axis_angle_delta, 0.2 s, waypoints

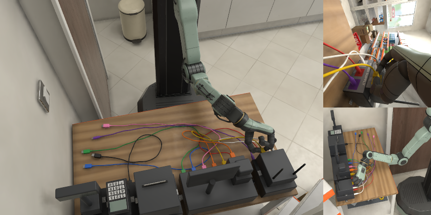R 745 254 95, 72 16 -68, -10 99 13, 3, tips 23 40 128, 25 71 131, 8 54 76, -13 51 68. Base. Camera 1150 -178 1108, -55 4 -84, 9 100 -2

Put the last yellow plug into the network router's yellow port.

position: 0.0 0.0 0.0; rotation: -0.31 -0.94 -0.17 0.2; gripper: 0.0; thumb: -0.1 0.0 0.0; index: 0.0 -0.1 0.0; middle: 0.0 -0.1 0.0; ring: 0.0 0.0 0.0
base: 0.0 0.0 0.0
